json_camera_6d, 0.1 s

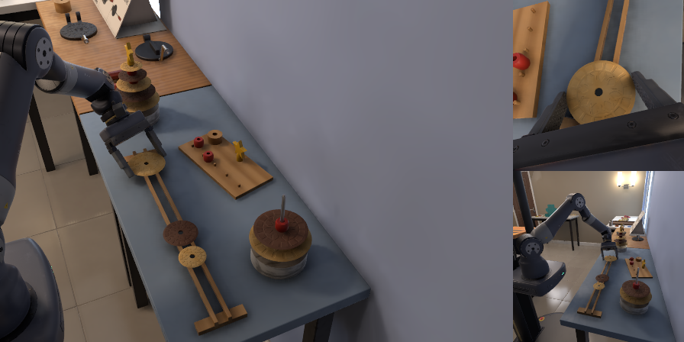R -277 -21 1303, 52 84 12, -65 48 -59, 93. Base. Camera 1745, 3 -76 -65
{"arm": {"position": [-0.277, -0.021, 1.303], "rotation": [0.555, -0.227, -0.800, -0.648, 0.485, -0.587], "gripper": 0.093}, "base": [0.000, 0.000, 0.000]}

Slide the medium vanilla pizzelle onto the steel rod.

{"arm": {"position": [-0.277, -0.022, 1.302], "rotation": [0.560, -0.222, -0.798, -0.648, 0.482, -0.589], "gripper": 0.090}, "base": [0.000, 0.000, 0.000]}
